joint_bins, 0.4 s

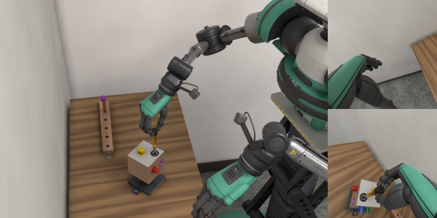R joints 40 45 -44 115 40 -77 36, 490 -142 1082, 1 1 -100, 97 24 2, 13, tips 15 34 124, 24 63 125, 6 61 125, -10 42 56, -22 42 51. L joints 60 66 -39 113 63 -88 40, 486 295 1240, 0 -1 -100, -100 -5 1, 96, tips 15 12 123, 21 -106 124, 4 -106 125, -13 -107 122, -28 -104 102. Torso joints 418. Base. Camera 819 812 2076, -26 -70 -67, -94 35 1

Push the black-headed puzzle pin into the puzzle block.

124 131 121 126 122 139 131 0 128 128 128 128 128 128 128 128 128 128 128 128 128 128 128 128 128 128 128 128 128 128 255 128 128 128 128 128 128 128 128 128 128 128 128 128 128 128 129 128 128 128
